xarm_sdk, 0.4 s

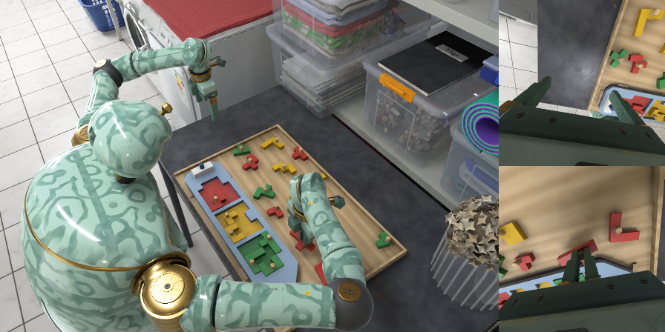R 503 -152 71, 0 0 -100, -8 -100 0, 10. L 494 383 170, 0 0 -100, -1 -100 0, 110. Base. Camera 131 -606 1014, 30 60 -74, 85 -52 -7
right.set_servo_cartesian([503.0, -151.7, 70.7, -179.9, 0.3, -4.7])
right.set_gripper_position(80)
left.set_servo_cartesian([494.0, 382.6, 170.5, 179.8, 0.1, -0.3])
left.set_gripper_position(850)
base.move(0.0, 0.0, 0.0)

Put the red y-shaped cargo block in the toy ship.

right.set_servo_cartesian([484.7, -88.7, 101.1, -179.7, 0.3, 26.4])
right.set_gripper_position(4)
left.set_servo_cartesian([494.0, 382.8, 170.3, 179.7, 0.1, -0.3])
base.move(0.0, 0.2, 0.0)
